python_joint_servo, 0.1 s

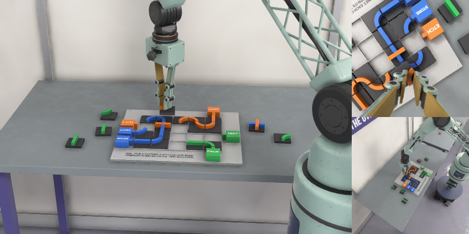R joints 50 45 103 0 31 -99, 535 -605 86, 2 -2 -100, 75 -66 3, 16. Torso joints 164. Base. Camera 355 1166 926, 7 -89 -45, -100 -8 0
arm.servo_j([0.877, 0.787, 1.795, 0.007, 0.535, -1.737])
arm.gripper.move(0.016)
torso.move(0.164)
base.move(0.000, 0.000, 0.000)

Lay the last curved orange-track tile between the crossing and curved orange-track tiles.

arm.servo_j([0.875, 0.753, 1.898, -0.004, 0.493, -1.689])
arm.gripper.move(0.000)
